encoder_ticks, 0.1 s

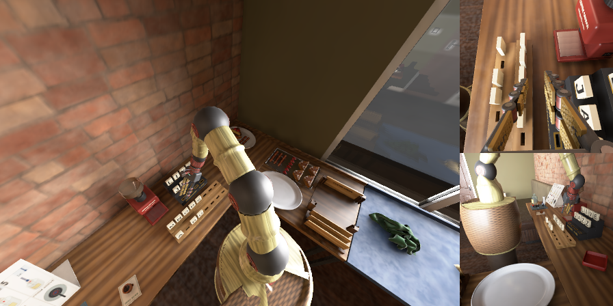R joints 6 32 29 94 48 50 31, 543 109 166, -13 59 -80, 97 23 0, 29. Torso joints 415. Base. Camera 42 145 1043, 52 -39 -76, -60 -80 0
2112,2414,2376,3118,2598,2616,2398,29,415,0,0,2048

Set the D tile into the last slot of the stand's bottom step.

2137,2388,2420,3172,2631,2574,2322,29,418,0,0,2048
